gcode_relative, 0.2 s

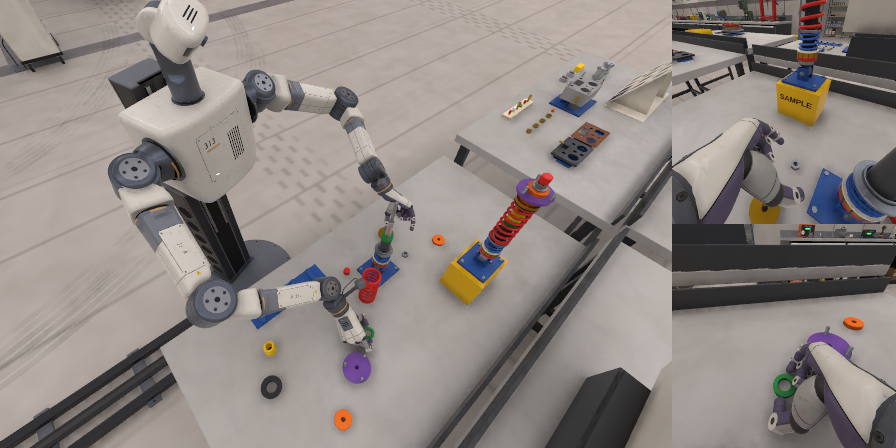R 682 -117 0, 44 37 -82, 64 -77 0, 25, tips 16 19 106, 17 74 107, 6 44 74, -10 40 66, -22 39 60. L 619 223 125, 29 -50 -82, -87 -50 0, 48, tips 15 -4 124, 15 -90 126, 6 -44 74, -10 -40 66, -21 -39 59. Base. Camera 721 -455 987, -28 54 -80, 87 49 3

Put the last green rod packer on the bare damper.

T1 G91 G1 X0.0 Y0.0 Z0.0 A0.0 B0.0 C0.0 S18.7
T1 M100 (index) 0.0 -1.1 -0.7
T2 G91 G1 X0.0 Y0.0 Z0.0 A0.0 B0.0 C0.0 S48.8
